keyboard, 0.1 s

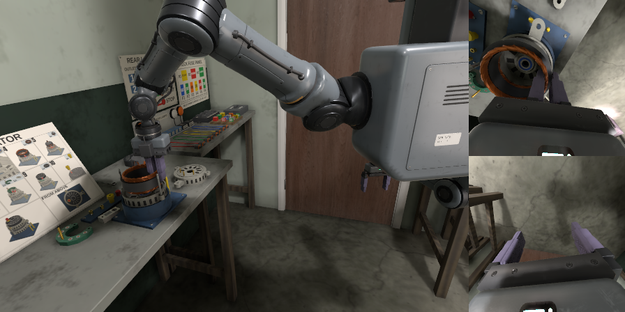R 617 643 1064, 0 100 0, -100 0 -6, 94. L -248 328 683, 1 100 0, 99 -1 -11, 16. Base. Camera 1288, -3 38 92, 100 7 0

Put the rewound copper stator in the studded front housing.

L> x16
